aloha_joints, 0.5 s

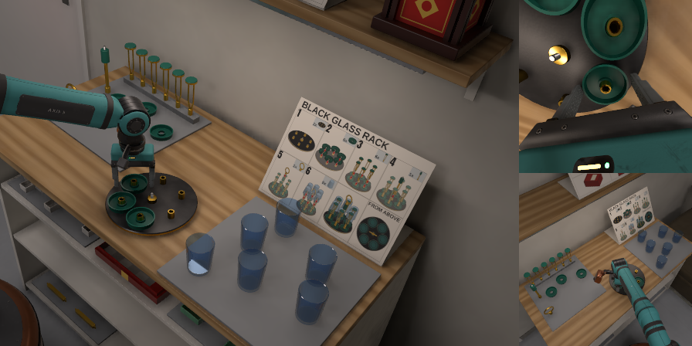R joints 38 0 111 0 68 -70, 514 -357 28, 0 0 -100, -53 85 0, 86. Base. Camera -449 -1083 1064, 73 27 -63, 43 -90 11
[0.667, 0.005, 1.944, 0.001, 1.190, -1.224, 0.78, 0.000, 0.000, 0.000]

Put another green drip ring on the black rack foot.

[0.627, -0.002, 1.884, 0.000, 1.260, -1.282, 0.78, 0.000, 0.000, 0.000]
